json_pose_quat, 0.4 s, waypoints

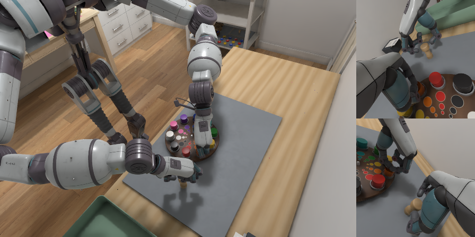R 688 -216 66, 1 0 -100, 82 58 1, 28, tips 25 25 133, 25 92 135, 9 54 92. L 680 -64 55, 1 -1 -100, -65 76 -2, 0, tips 24 -48 131, 28 -63 133, 9 -56 79. Base. Camera 930 -487 846, -42 50 -76, 82 56 -8
{"right": {"position": [0.688, -0.216, 0.066], "rotation": [0.004, 0.460, 0.888, 0.004], "gripper": 0.028, "thumb": [0.025, 0.025, 0.133], "index": [0.025, 0.092, 0.135], "middle": [0.009, 0.054, 0.092]}, "left": {"position": [0.680, -0.064, 0.055], "rotation": [0.002, -0.344, 0.939, -0.008], "gripper": 0.000, "thumb": [0.024, -0.048, 0.131], "index": [0.028, -0.063, 0.133], "middle": [0.009, -0.056, 0.079]}, "base": [0.000, 0.000, 0.000]}

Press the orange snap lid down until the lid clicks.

{"right": {"position": [0.690, -0.217, 0.063], "rotation": [0.002, 0.460, 0.888, 0.004], "middle": [0.009, 0.055, 0.092]}, "left": {"position": [0.678, -0.062, 0.066], "rotation": [0.001, -0.343, 0.939, -0.001], "thumb": [0.025, -0.052, 0.131], "index": [0.029, -0.062, 0.134], "middle": [0.009, -0.055, 0.079]}}
